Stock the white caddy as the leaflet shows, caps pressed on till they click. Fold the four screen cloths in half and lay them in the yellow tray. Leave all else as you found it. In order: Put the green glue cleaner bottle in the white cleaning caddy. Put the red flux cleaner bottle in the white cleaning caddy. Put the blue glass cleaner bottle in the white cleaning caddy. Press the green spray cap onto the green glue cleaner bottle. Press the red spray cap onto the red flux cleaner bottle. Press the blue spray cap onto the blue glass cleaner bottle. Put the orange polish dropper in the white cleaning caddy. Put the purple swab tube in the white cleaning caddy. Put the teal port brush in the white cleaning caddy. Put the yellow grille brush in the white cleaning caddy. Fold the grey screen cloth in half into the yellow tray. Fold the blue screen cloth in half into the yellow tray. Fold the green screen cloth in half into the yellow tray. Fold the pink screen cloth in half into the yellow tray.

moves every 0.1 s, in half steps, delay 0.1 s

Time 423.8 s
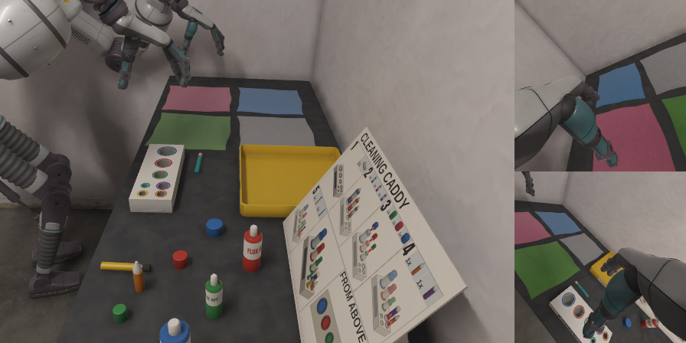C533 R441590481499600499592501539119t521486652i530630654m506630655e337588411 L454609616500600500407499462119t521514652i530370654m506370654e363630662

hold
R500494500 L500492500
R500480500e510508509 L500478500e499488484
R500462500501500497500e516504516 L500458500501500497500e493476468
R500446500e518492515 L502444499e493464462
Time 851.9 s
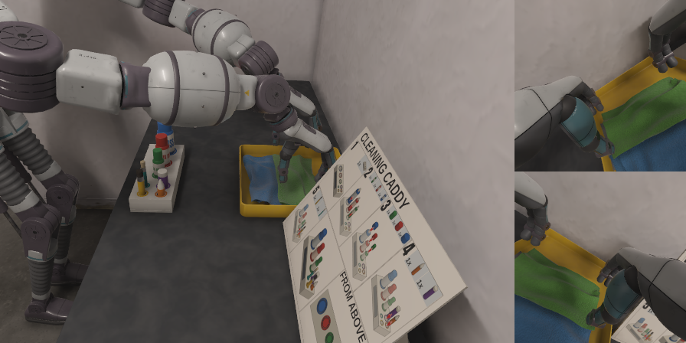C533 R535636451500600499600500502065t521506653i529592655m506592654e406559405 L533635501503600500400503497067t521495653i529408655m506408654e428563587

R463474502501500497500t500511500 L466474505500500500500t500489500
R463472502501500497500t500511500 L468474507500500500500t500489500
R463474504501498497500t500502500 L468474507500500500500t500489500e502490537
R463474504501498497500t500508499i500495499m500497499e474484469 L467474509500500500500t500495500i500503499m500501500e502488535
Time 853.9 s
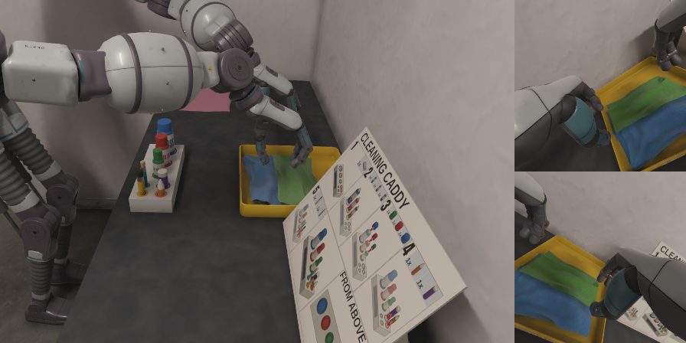C533 R520625453505600500600495503049t522523653i530592655m506592654e394554391 L518624504504600499400504498049t522477654i530408655m506407654e427563603

L481510500494504506500e485532512
L479506501492504507500e482532515
L474508505492504507500e478538516
L473512507492504507500e475544519
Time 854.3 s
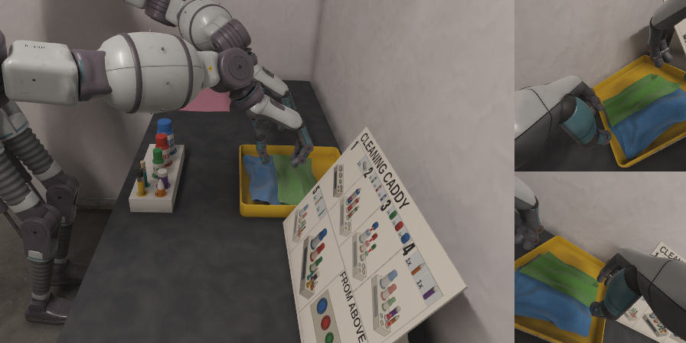C533 R520625453505600500600495503049t522523653i530592655m506592654e394554391 L513626504499600494400499501049t522477654i530408655m506407654e424570606

L472510512490504508500e471548521
L474508517490504508500e468552524
L472508522490504508500e464554525
L472510529490504508500e459556527
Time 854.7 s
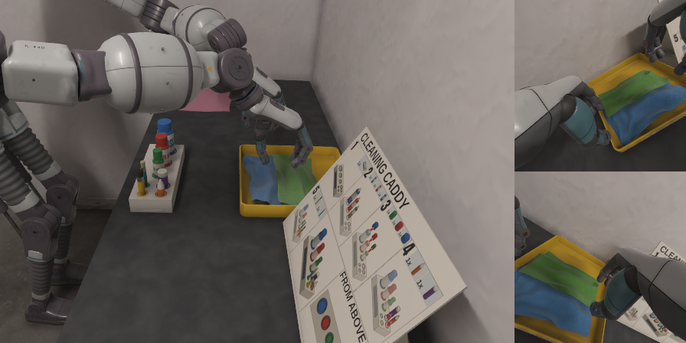C533 R520625453505600500600495503049t522523653i530592655m506592654e394554391 L507628507493599487400494504049t522477654i530408655m506407654e417581611

L473506537487504506500e455558528
L473506545487504506500e449560530
L473508556489502506500e445560532
L476506565491502503500e441558531
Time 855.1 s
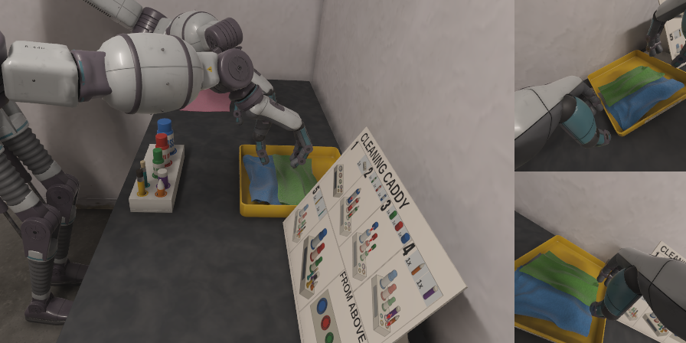C533 R520625453505600500600495503049t522523653i530592655m506592654e394554391 L502629514489597479401490507049t522477654i530408655m506407654e409590615

L474506572491500503500e435556533
L474510583492500503500e431556534
L474510591494500500500e429554533
L473510600496498499500e425550534
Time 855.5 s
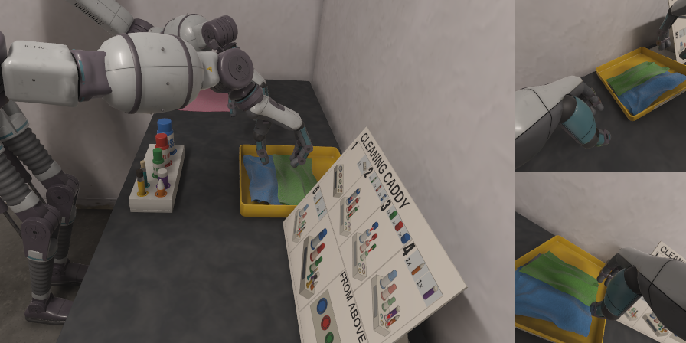C533 R520625453505600500600495503049t522523653i530592655m506592654e394554391 L496630533488595472401489508049t522477654i530408655m506407654e392606625

L469508606e423546535
R500500500 L465510614499498498500e419542536
L462512617499496498500e417538535
L461510621501496497500e417532535
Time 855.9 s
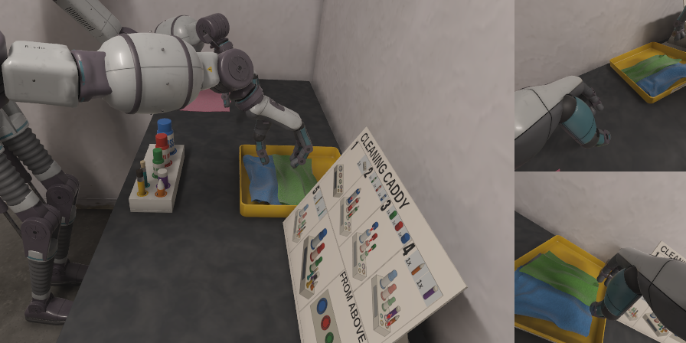C533 R520625453505600500600495503049t522523653i530592655m506592654e394554391 L489632557490595470401492506049t522477654i530408655m506407654e375615632

L458508623505496496500e419528534
L452510624508496497500e419524534
L449506623508496497500e420520532
L449502621509496497500e424514531
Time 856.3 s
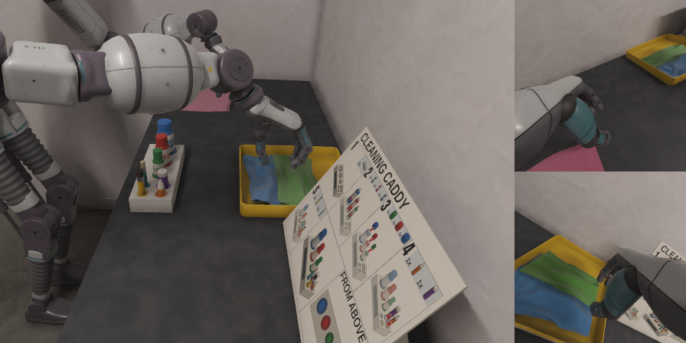C533 R520625453505600500600495503049t522523653i530592655m506592654e394554391 L480633580493596472400494503049t522477654i530408655m506407654e361619638

L446500618512496498500e426510530
L446498612514496497500e429504529
L445496606514496497500e431502528
L445494599513498500500e437500526
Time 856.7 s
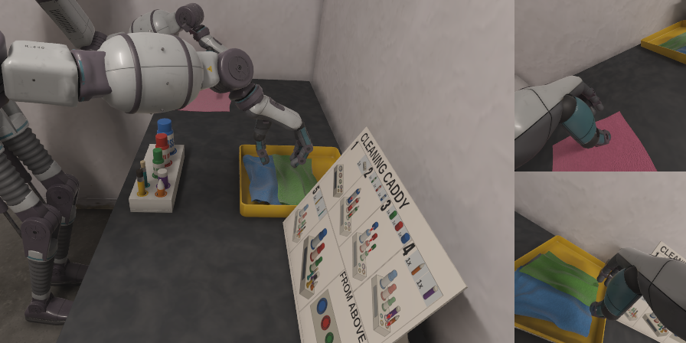C533 R520625453505600500600495503049t522523653i530592655m506592654e394554391 L469633605497598480400497500049t522477654i530408655m506407654e344622644

L447492592513498500500e441498525
L451488585515498499500e446494523
L451490574515498499500e450494521
L457488566513498500500e456492519
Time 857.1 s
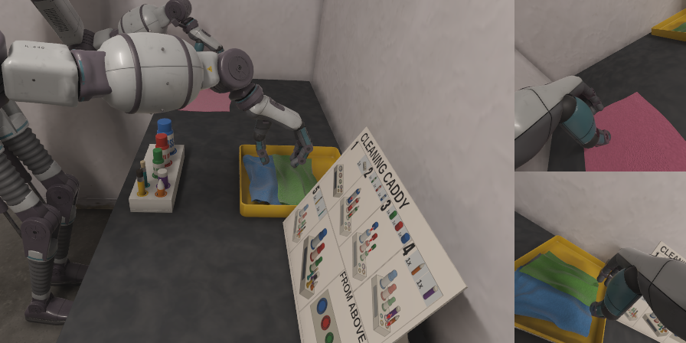C533 R520625453505600500600495503049t522523653i530592655m506592654e394554391 L457630627500599490400499498049t522477654i530408655m506407654e328621651

L461488558511500501500e462492517
L466488550511500501500e469492513
L469492540509500501500e472494512
L478490533506500500500e479494512
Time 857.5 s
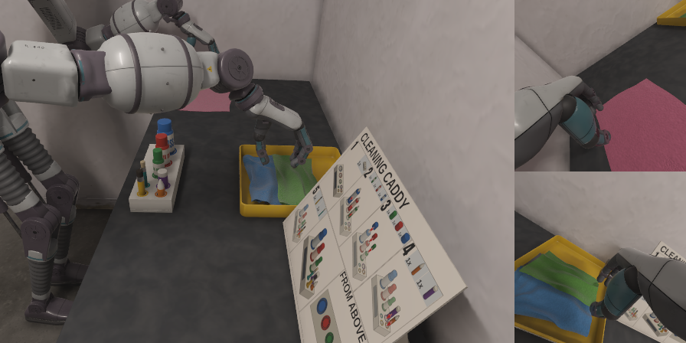C533 R520625453505600500600495503049t522523653i530592655m506592654e394554391 L449628638500600497400500497049t522477654i530408655m506407654e320620653

L483492525506500500500e484496508
L489496517
L494498508
hold
